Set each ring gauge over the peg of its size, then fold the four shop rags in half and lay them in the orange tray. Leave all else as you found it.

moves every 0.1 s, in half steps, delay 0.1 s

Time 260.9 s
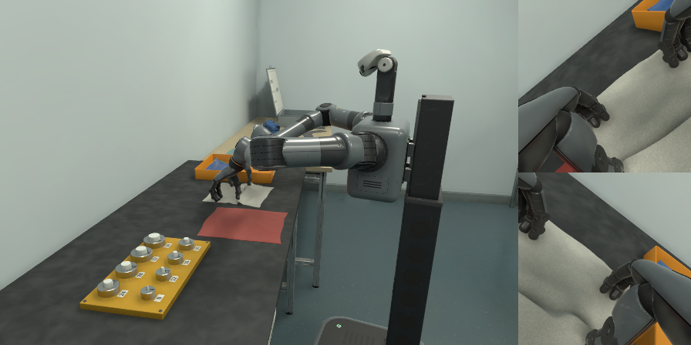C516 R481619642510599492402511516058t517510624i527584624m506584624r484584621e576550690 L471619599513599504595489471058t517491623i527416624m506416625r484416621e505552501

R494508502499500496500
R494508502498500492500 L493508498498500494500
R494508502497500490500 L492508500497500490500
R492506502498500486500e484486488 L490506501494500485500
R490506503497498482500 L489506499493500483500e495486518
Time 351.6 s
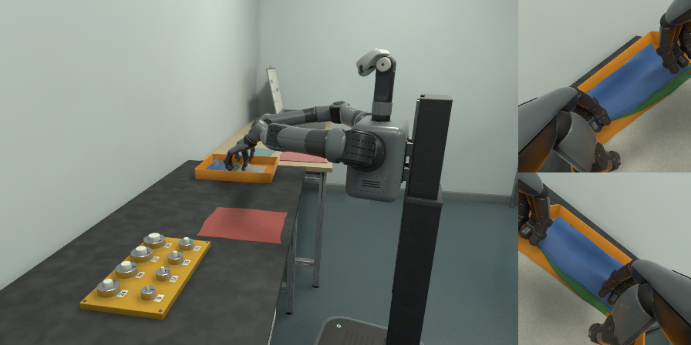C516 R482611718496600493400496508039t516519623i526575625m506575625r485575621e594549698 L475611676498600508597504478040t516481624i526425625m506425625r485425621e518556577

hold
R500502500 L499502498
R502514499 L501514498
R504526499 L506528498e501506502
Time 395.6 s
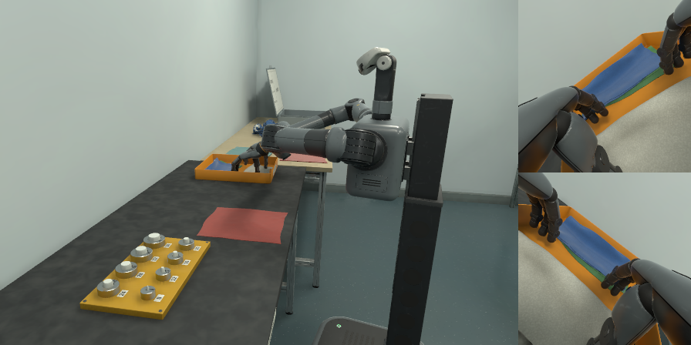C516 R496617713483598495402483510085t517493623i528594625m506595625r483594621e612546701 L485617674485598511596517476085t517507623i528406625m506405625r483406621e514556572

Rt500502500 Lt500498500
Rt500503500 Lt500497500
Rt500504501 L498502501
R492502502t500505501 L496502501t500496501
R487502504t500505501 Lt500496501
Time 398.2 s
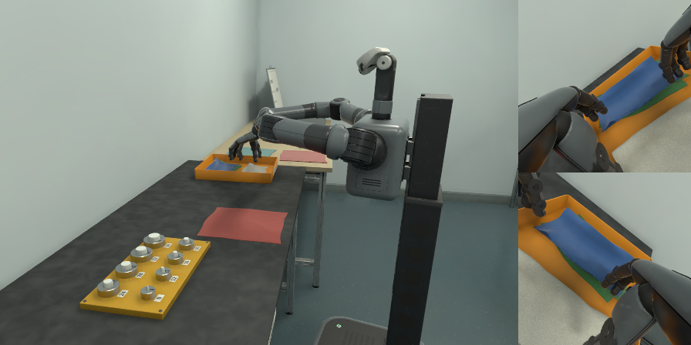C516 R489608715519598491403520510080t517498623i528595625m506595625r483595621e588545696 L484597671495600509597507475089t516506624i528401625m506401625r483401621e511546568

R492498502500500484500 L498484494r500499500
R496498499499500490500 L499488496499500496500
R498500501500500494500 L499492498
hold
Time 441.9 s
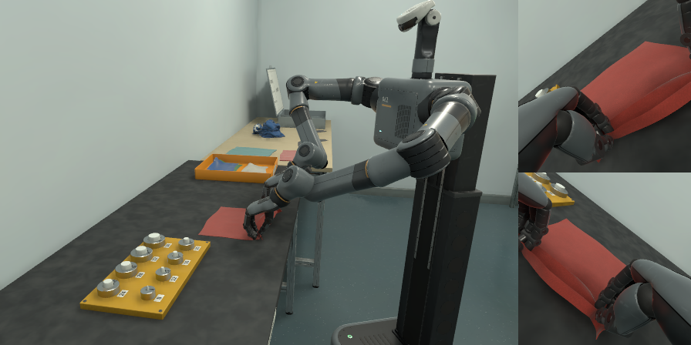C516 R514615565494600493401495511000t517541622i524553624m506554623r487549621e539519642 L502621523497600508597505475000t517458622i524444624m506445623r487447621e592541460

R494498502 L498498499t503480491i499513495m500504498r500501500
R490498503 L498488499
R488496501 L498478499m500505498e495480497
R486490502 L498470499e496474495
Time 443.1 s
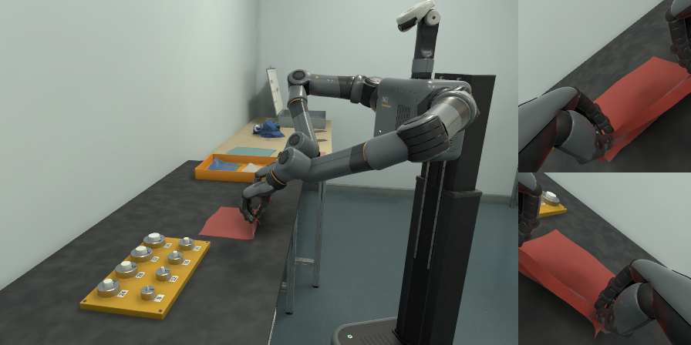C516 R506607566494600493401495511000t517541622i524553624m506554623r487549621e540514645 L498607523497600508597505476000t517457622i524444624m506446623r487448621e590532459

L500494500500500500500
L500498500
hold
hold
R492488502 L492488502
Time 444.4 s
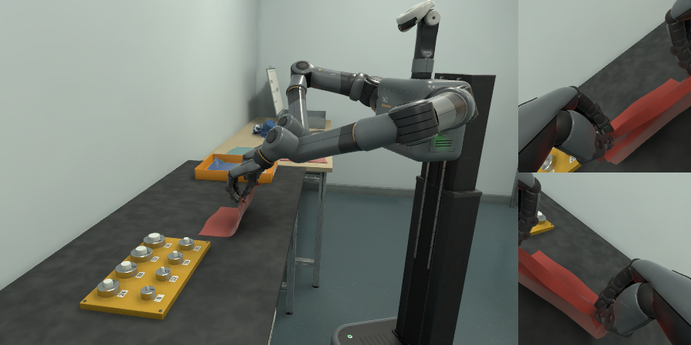C516 R493589569491599494401491509000t517541622i524553624m506554623r487549621e543503649 L486590526493599509597509477000t517457622i524444624m506446623r487448621e584523463

R463452510501494504500 L473454507501492504500
R463454510501492504500 L474454509499492504500
R463456510499492504500 L475456509499492504500
R464456512499492504500 L475454509501492504500
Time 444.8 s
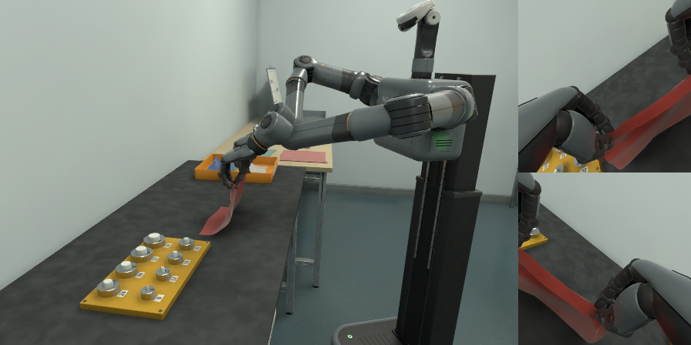C516 R486580571488599494401489504000t517541622i524553624m506554623r487549621e545500652 L481581527491599509598511482000t517457622i524444624m506446623r487448621e582520465

R462452513501492504500 L478454510501492504500
R464454512501492504500e510480507 L480454512499492504500
R464456512499492504500e511482509 L483454513500490506500
R466460513499486504500e512488513 L490460515501486504500
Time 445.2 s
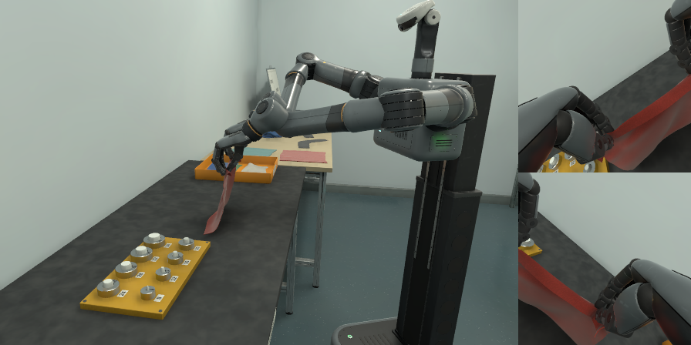C516 R478571573486599493401486498000t517541622i524553624m506554623r487549621e548496655 L476571529487599509598514488000t517457622i524444624m506446623r487448621e579518468

R469466515499480504500e516490519 L494466516501482504500
R471468516499478504500e514496519 L498468517499478504500
R469468517499478504500e513494517 L501470520499478504500
R471470516499478504500 L504470522499478504500
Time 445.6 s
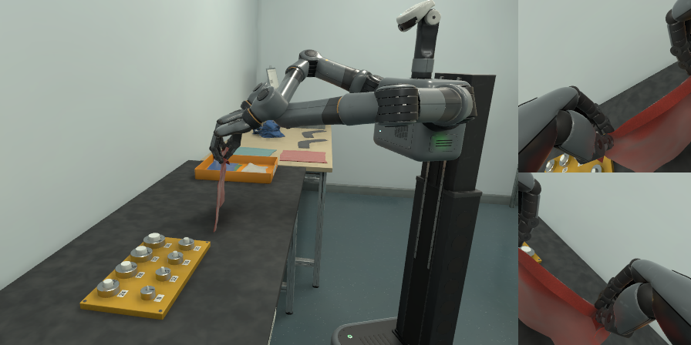C516 R470563576484598490403483485000t517541622i524553624m506554623r487549621e551494658 L474563532483598507599517501000t517457622i524444624m506446623r487448621e577516470

R472470518499480504500 L504472522501478502500
R470474519499478502500 L504474524501478502500
R470478521499478502500 L505478526499478502500
R473482522501478502500 L506482529499478502500e480488533
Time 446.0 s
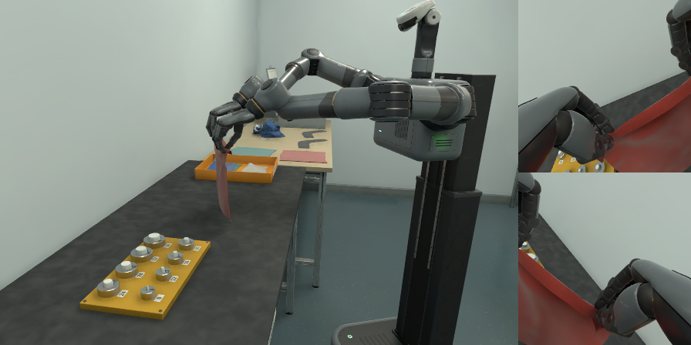C516 R464557579484598487407480470000t516541622i524553624m506554623r487549621e553493660 L475557537480598504597520517000t517457622i524444624m506446623r487448621e574514475

R475484522500478500500 L505484532500478500500e479484537
R477486521500478500500 L507486533500478500500
R479488520500478500500m500494498 L508488535500478500500
R479490520500480500500 L507490533500480500500
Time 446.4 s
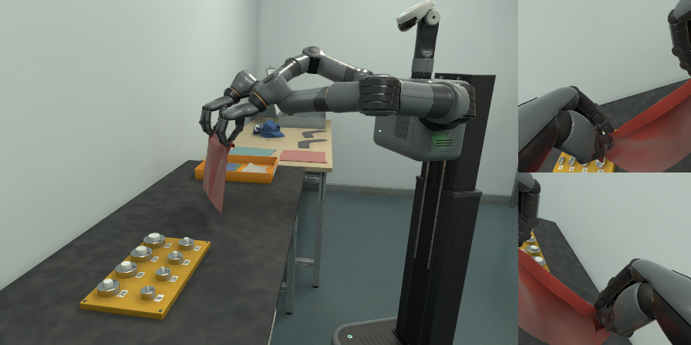C516 R458553584485598484413480455000t516541622i524553624m506554623r487549621e554491660 L476553544478598500592520533000t517457622i524444624m506446623r487448621e569511482

R480490518500482500500 L507490531500482500500
R485494514500484500500 L504494524499486498500
R491496511501488502500 L504496515499490498500
R495498505 L502498508498494501500
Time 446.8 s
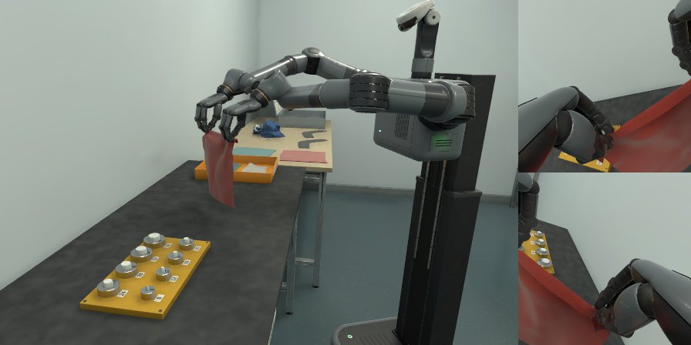C516 R454551588488597481421479442000t516541622i524552624m506554624r487549621e552493660 L477551551479598497587520546000t517457622i524444624m506446623r487448621e565510491

R498498501
hold
hold
hold
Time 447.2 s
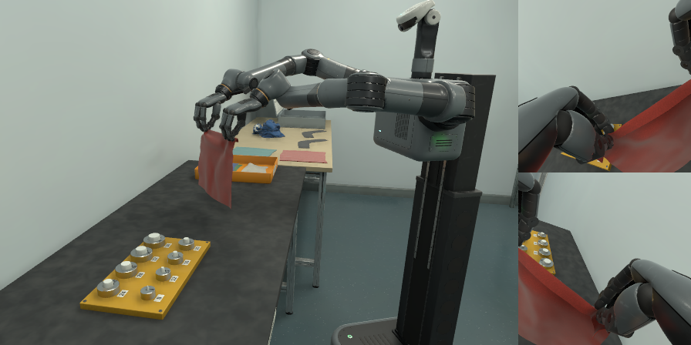C516 R453551588487597482422479441000t516541622i524552624m506554624r487549621e552493660 L477551551479598496586521547000t517457622i524444624m506446623r487448621e565510492

hold
hold
L502498499
hold
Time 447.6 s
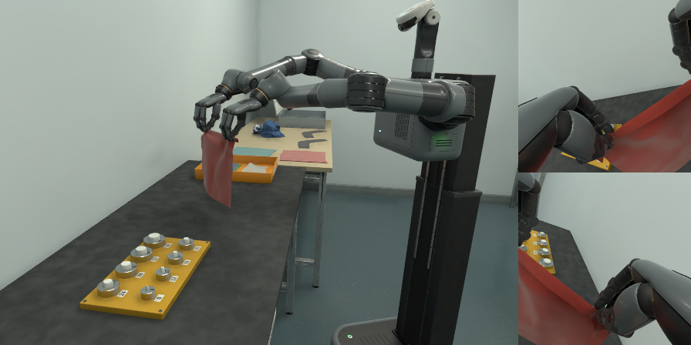C516 R453551588487597482422479441000t516541622i524552624m506554624r487549621e552493660 L477551552479598496586521547000t517457622i524444624m506446623r487448621e565510492

hold
hold
hold
hold
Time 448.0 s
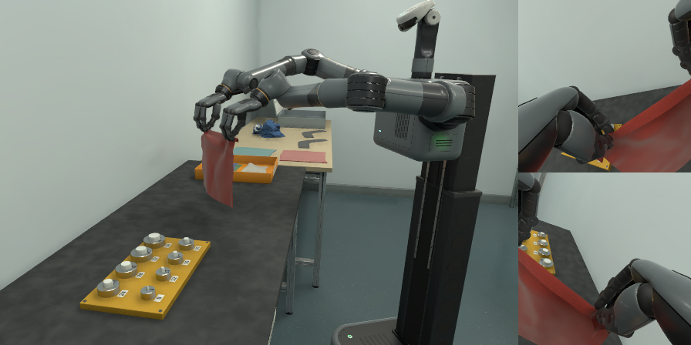C516 R453551588487597482422479441000t516541622i524552624m506554624r487549621e552493660 L477551551479598496586521547000t517457622i524444624m506446623r487448621e565510492

hold
hold
hold
hold
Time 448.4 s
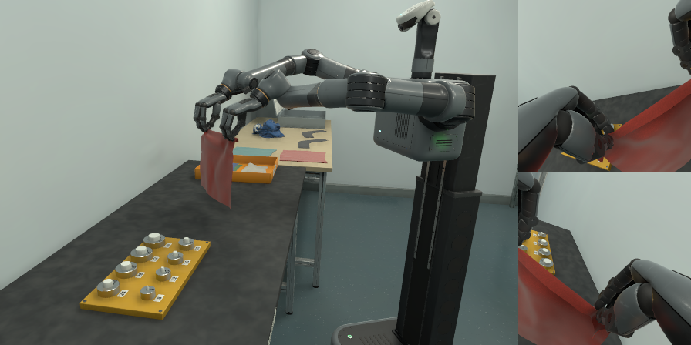C516 R453551588487597482422479441000t516541622i524552624m506554624r487549621e552493660 L477551551479598496586521547000t517457622i524444624m506446623r487448621e565510492

hold
hold
hold
hold
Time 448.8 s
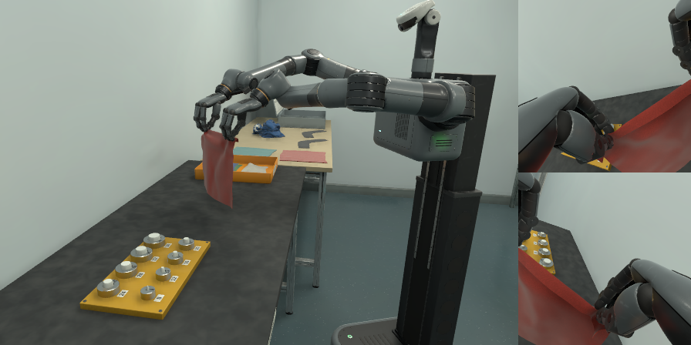C516 R453551588487597482422479441000t516541622i524552624m506554624r487549621e552493660 L477551551479598496586521547000t517457622i524444624m506446623r487448621e565510492

hold
hold
hold
hold
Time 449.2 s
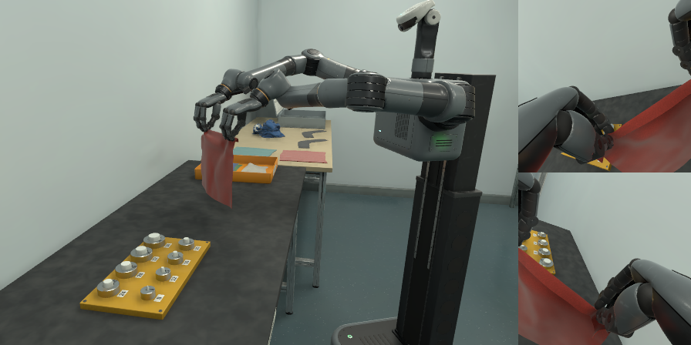C516 R453551588487597482422479441000t516541622i524552624m506554624r487549621e552493660 L477551551479598496586521547000t517457622i524444624m506446623r487448621e565510492

hold
R500486500 L500488500
R500474500 L500474500
R501468502 L502468499
R502472501e503488497 L502472499
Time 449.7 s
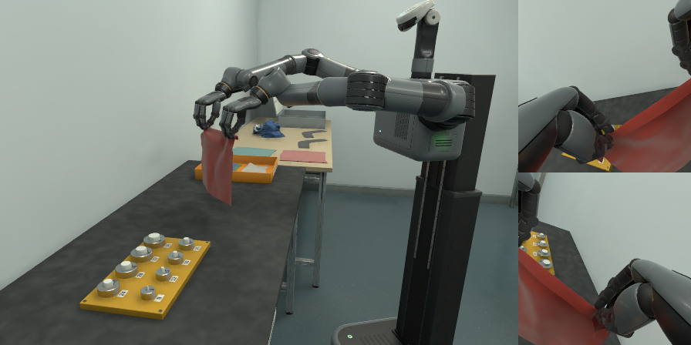C516 R453548588487597482422479441000t516541622i524552624m506554624r487549621e552493660 L477548552479598496586521547000t517457622i524444624m506446623r487448621e565509492

R502482499 L502482499
R500494500 L499492498
hold
hold
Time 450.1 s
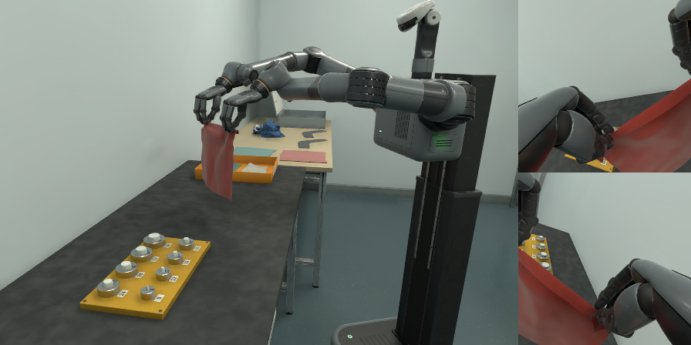C516 R453544588487597482422479441000t516541622i524552624m506554624r487549621e553491660 L477544551479598496586521547000t517457622i524444624m506446623r487448621e565508492

hold
L502500499
B500500499
B500500492
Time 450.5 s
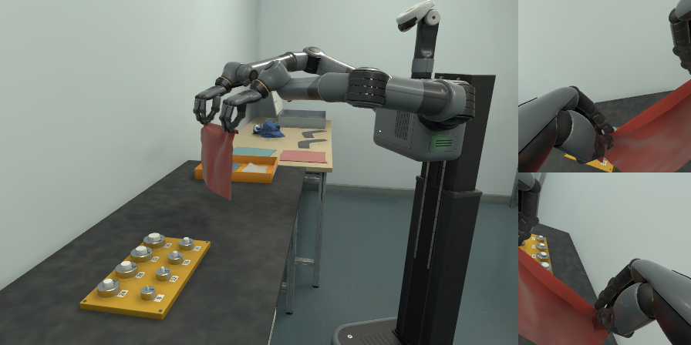C516 R453545588487597482422479441000t516541622i524552624m506554624r487549621e553491660 L477545552479598496586521547000t517457622i524444624m506446623r487448621e565508492

B501500479
L501500502 B501500464
R500500508 L500500506 B502500453
L500498508 B502500443
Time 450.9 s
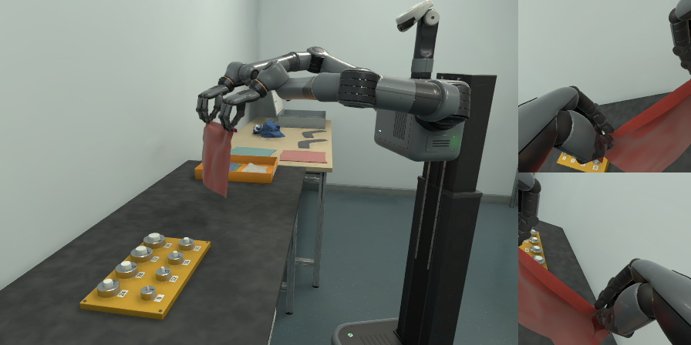C516 R454545601486598483418479447000t516541622i524552624m506554624r487549621e558491664 L476545563479598498589520541000t517457622i524444624m506446623r487448621e561508497

R502498506 L502498506 B503500435
B503500429
R502498501 B503500425
B503500422
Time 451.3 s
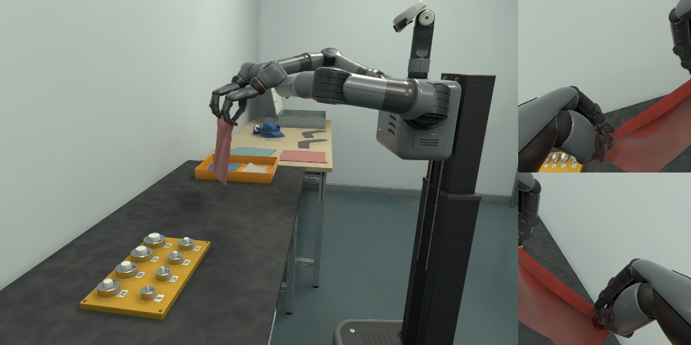C516 R462544639483597486409479464000t516541622i524553624m506554624r487549621e575491679 L476545597479598502595521523000t517457622i524444624m506446623r487448621e547508513

B503500423
B503500427
B503500432
B502500439
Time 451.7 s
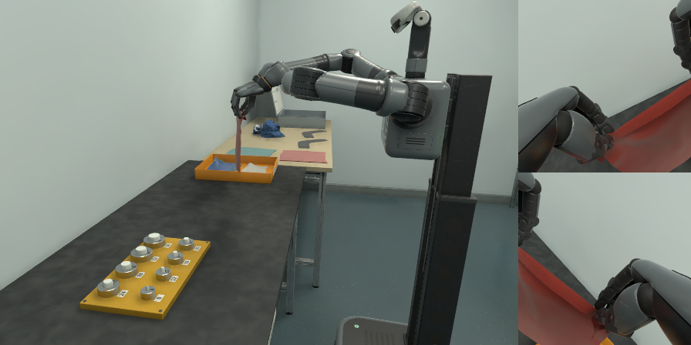C516 R481545678480597490403479486000t516541622i524553624m506553624r487549621e599491691 L484545634479598506598521501000t517457622i524444624m506446623r487448621e534508537

B502500449
R499498496 B502500461
B501500473
L496500495 B500500486
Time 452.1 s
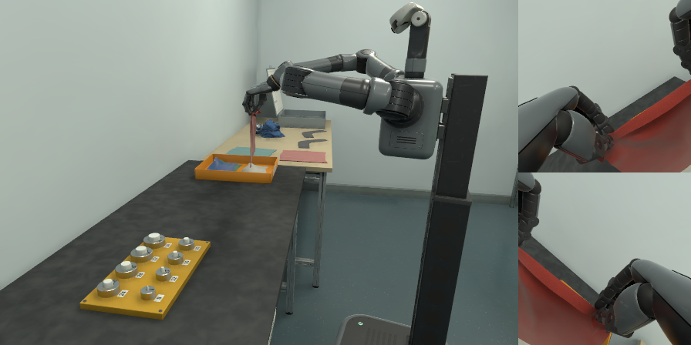C516 R496544700479597493402479500000t516541622i524553624m506553624r487549621e618491697 L493545656480598509597521487000t517457622i524444624m506446623r487448621e529508554

R496500495 L496500493 B504500496
B515500498
R496502499499500498500 B529500495
L491506505 B540500491
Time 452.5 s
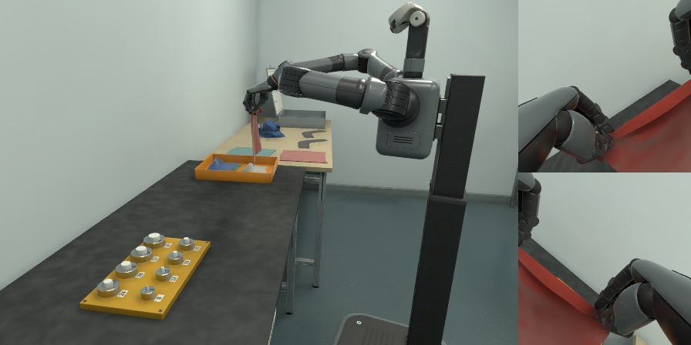C516 R496543702478597494402478501000t516541622i524553624m506553624r487549621e618491698 L492543659480597510597521485000t517457622i524444624m506446623r487448621e526508558

R488510510499500498500 B546499489
B545499489
B537499492
B524500496
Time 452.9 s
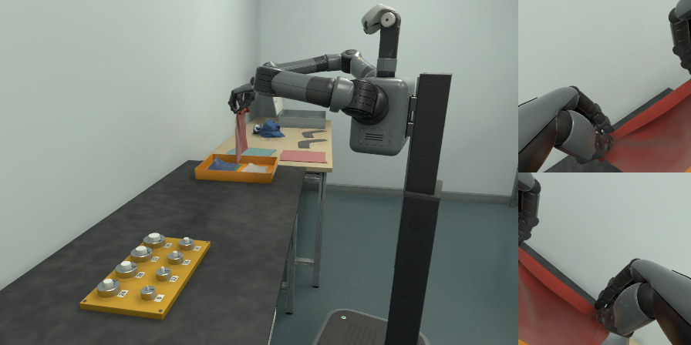C516 R479546718480598493402480505000t516541622i524553624m506553624r487549621e602491708 L474546674482598510596520482000t517457622i524444624m506446623r487448621e505508572

B510500499
hold
hold
hold
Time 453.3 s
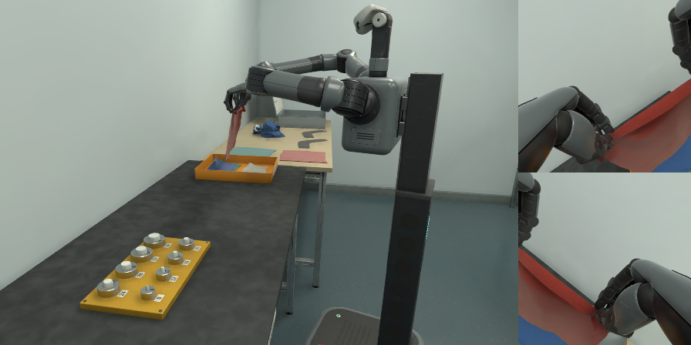C516 R478544718479598494402479505000t516541622i524553624m506553624r487549621e601491709 L473545675481598510596520481000t517457622i524444624m506446623r487448621e503508573

hold
hold
hold
hold
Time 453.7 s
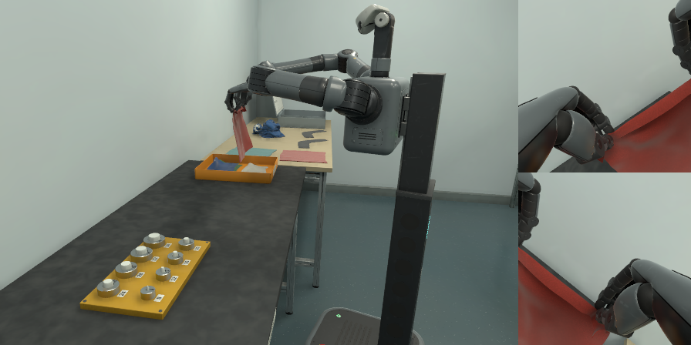C516 R477545719479598494402480505000t516541622i524553624m506553624r487549621e600491709 L472545675481598510596520482000t517457622i524444624m506446623r487448621e503508573

hold
hold
hold
hold
